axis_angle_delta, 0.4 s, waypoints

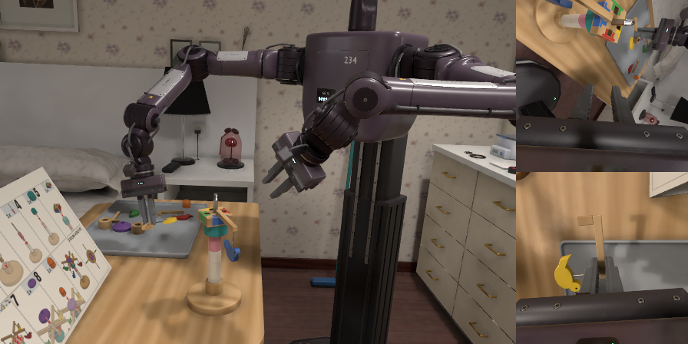R 516 -308 95, 1 28 -96, 75 -64 -18, 9. L 428 66 272, 0 -71 -71, 0 -71 71, 26. Base. Camera 1032 650 520, -67 -70 -25, -73 68 4

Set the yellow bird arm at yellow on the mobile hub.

right position: -2.3 8.4 2.9; rotation: 0.19 -0.35 0.92 45.8; gripper: 0.0
left position: -1.4 -4.3 -3.2; rotation: 0.16 -0.38 -0.91 0.4
base: 0.0 0.0 0.0
